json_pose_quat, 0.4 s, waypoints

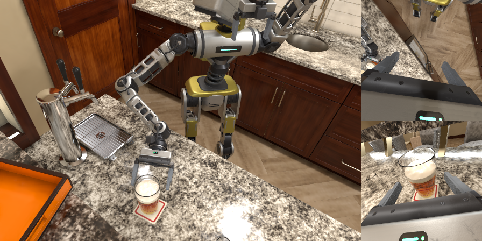R 616 -401 101, 91 -29 -30, -30 -95 0, 110. L 289 -2 466, 0 0 -100, 0 100 0, 110. Camera 1110 -411 881, -70 15 -69, 17 98 4
{"right": {"position": [0.616, -0.401, 0.101], "rotation": [0.090, 0.798, -0.122, 0.583], "gripper": 0.110}, "left": {"position": [0.289, -0.002, 0.466], "rotation": [0.000, -0.001, -1.000, 0.001], "gripper": 0.110}}

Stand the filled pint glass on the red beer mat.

{"right": {"position": [0.562, -0.384, 0.114], "rotation": [0.091, 0.798, -0.121, 0.583]}}
